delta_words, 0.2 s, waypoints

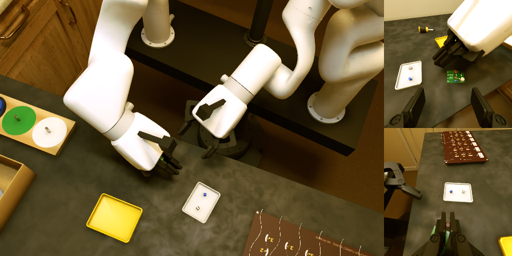R -38 742 269, 67 67 -33, -45 0 -89, 7. L 21 752 335, -62 51 -60, -69 0 72, 79. Camera 1712, 2 90 44, 100 -2 0

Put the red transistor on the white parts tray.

R right 12 up 2 near 12 cw 7 close 7 L right 35 up 10 away 13 tipaway 1 cw 2 tipright 1 open 10
